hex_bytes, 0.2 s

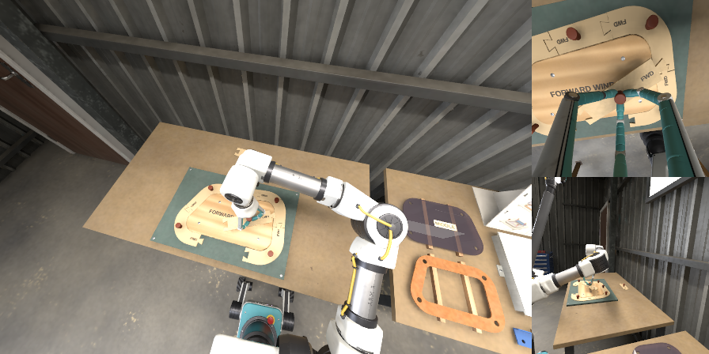R -66 694 189, 0 100 -1, 59 -1 -81, 11, tips 0 -13 198, 10 6 198, -10 6 198. Base. Camera 1632, 0 88 48, 100 0 0

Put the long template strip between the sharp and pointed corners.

55B88C8347F77F6A54FFF800800800800800800800800800800800800
